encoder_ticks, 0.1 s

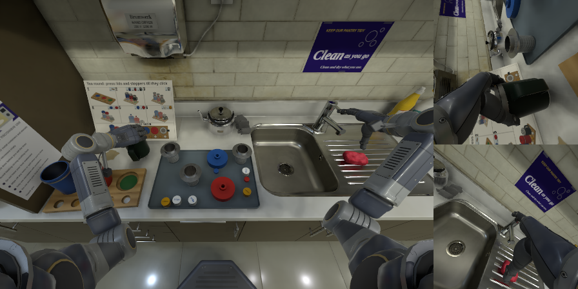R joints 42 47 3 84 30 -92 -34, 539 -484 224, 21 0 -98, 98 1 21, 96, tips -12 -11 117, 26 138 102, 4 140 113, -16 134 108, -36 121 88. L joints 30 29 0 84 42 -74 -108, 602 367 125, 66 32 -68, -43 90 0, 82, tips 17 1 126, 21 -96 126, 4 -96 125, -12 -95 122, -27 -94 107. Torso joints 693. Base. Head 0 49. Camera 113 0 651, 66 0 -75, 0 -100 0
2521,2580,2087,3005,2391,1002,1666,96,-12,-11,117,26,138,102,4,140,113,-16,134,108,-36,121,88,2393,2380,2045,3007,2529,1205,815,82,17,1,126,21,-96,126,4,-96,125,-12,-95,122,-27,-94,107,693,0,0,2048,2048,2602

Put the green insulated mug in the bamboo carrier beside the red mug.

2521,2579,2087,3004,2392,1003,1665,96,-12,-11,117,25,139,102,4,139,114,-15,133,108,-36,121,88,2370,2328,2044,3093,2445,1246,927,67,14,-44,122,20,-70,126,5,-81,124,-12,-87,122,-27,-94,107,693,0,0,2048,2048,2602
